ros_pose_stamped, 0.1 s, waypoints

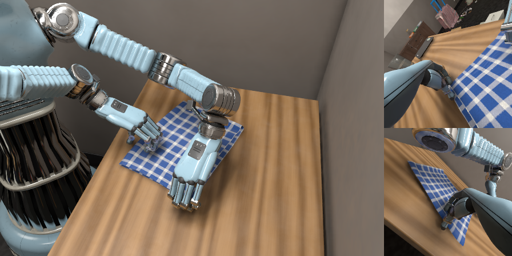R 398 260 20, 2 -7 -100, 66 75 -4, 40, tips 16 61 127, 25 117 127, 6 117 127, -12 118 122, -28 121 106. L 629 294 23, 1 26 -97, -36 90 24, 29, tips 16 -66 127, 25 -111 127, 6 -112 127, -11 -113 122, -27 -116 106. Camera 1103 -14 752, -62 40 -67, 52 85 2
right_pose: {position: {x: 0.3980, y: 0.2602, z: 0.0197}, orientation: {x: 0.349, y: 0.936, z: -0.030, w: 0.021}}
right_gripper: {position: 0.0397}
right_thumb: {thumb_x: 0.0160, thumb_y: 0.0610, thumb_z: 0.1273}
right_index: {index_x: 0.0246, index_y: 0.1171, index_z: 0.1270}
right_middle: {middle_x: 0.0064, middle_y: 0.1172, middle_z: 0.1273}
right_ring: {ring_x: -0.0116, ring_y: 0.1182, ring_z: 0.1222}
right_little: {little_x: -0.0279, little_y: 0.1208, little_z: 0.1064}
left_pose: {position: {x: 0.6289, y: 0.2944, z: 0.0229}, orientation: {x: -0.182, y: 0.974, z: 0.128, w: 0.030}}
left_gripper: {position: 0.0294}
left_thumb: {thumb_x: 0.0161, thumb_y: -0.0656, thumb_z: 0.1265}
left_index: {index_x: 0.0247, index_y: -0.1107, index_z: 0.1269}
left_middle: {middle_x: 0.0064, middle_y: -0.1122, middle_z: 0.1272}
left_ring: {ring_x: -0.0115, ring_y: -0.1131, ring_z: 0.1223}
left_little: {little_x: -0.0275, little_y: -0.1157, little_z: 0.1059}

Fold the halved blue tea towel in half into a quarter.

right_pose: {position: {x: 0.3977, y: 0.2597, z: 0.0181}, orientation: {x: 0.352, y: 0.935, z: -0.034, w: 0.021}}
right_gripper: {position: 0.0390}
right_thumb: {thumb_x: 0.0166, thumb_y: 0.0610, thumb_z: 0.1276}
right_index: {index_x: 0.0247, index_y: 0.1168, index_z: 0.1274}
right_middle: {middle_x: 0.0065, middle_y: 0.1170, middle_z: 0.1272}
right_ring: {ring_x: -0.0115, ring_y: 0.1182, ring_z: 0.1221}
right_little: {little_x: -0.0278, little_y: 0.1210, little_z: 0.1064}
left_pose: {position: {x: 0.6380, y: 0.2985, z: 0.0202}, orientation: {x: -0.183, y: 0.974, z: 0.131, w: 0.030}}
left_gripper: {position: 0.0308}
left_thumb: {thumb_x: 0.0162, thumb_y: -0.0656, thumb_z: 0.1265}
left_index: {index_x: 0.0247, index_y: -0.1147, index_z: 0.1279}
left_ring: {ring_x: -0.0115, ring_y: -0.1132, ring_z: 0.1223}
left_little: {little_x: -0.0274, little_y: -0.1159, little_z: 0.1059}
